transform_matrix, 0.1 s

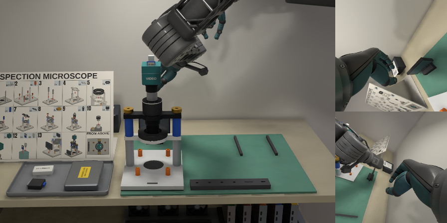R 456 -138 379, 1 1 -100, 88 48 1, 9, tips 15 29 124, 15 64 125, 7 43 74, -10 40 66. L 567 28 212, 45 43 -79, -70 72 -1, 27, tips 15 -25 124, 24 -67 125, 6 -67 125, -10 -40 66. Base. Camera -452 1187 701, 60 -72 -35, -77 -64 -1
right matrix: -0.479 0.878 0.008 0.456 0.878 0.479 0.006 -0.138 0.002 0.010 -1.000 0.379; gripper: 0.009; thumb: 0.015 0.029 0.124; index: 0.015 0.064 0.125; middle: 0.007 0.043 0.074; ring: -0.010 0.040 0.066
left matrix: -0.558 -0.698 0.449 0.567 -0.552 0.716 0.427 0.028 -0.619 -0.010 -0.785 0.212; gripper: 0.027; thumb: 0.015 -0.025 0.124; index: 0.024 -0.067 0.125; middle: 0.006 -0.067 0.125; ring: -0.010 -0.040 0.066
base: 0.000 0.000 0.000

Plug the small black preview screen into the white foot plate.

right matrix: -0.425 0.905 0.003 0.457 0.905 0.425 0.007 -0.148 0.005 0.006 -1.000 0.378; thumb: 0.015 0.030 0.124; middle: 0.007 0.044 0.074
left matrix: -0.550 -0.668 0.502 0.551 -0.492 0.744 0.451 -0.001 -0.675 0.001 -0.738 0.167; index: 0.024 -0.068 0.125; middle: 0.006 -0.068 0.125
